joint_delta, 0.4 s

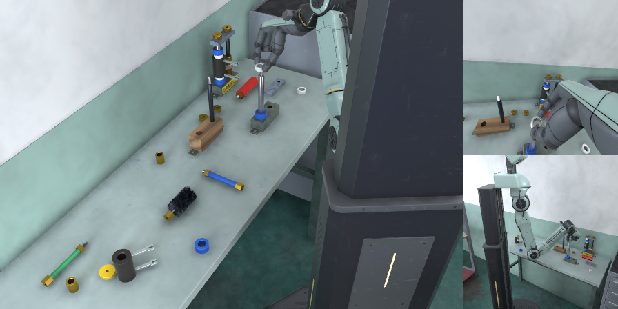R joints -8 6 129 32 -101 5, 480 207 225, -20 38 -91, 89 46 0, 12, tips 20 35 148, 20 78 150, 8 54 76, -14 52 67. Torso joints 696. Base. Camera -738 289 952, 75 1 -66, -1 -100 -3

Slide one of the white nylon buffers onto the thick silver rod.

R501469470496552467488t501511497i501489497r500500500 B500500500
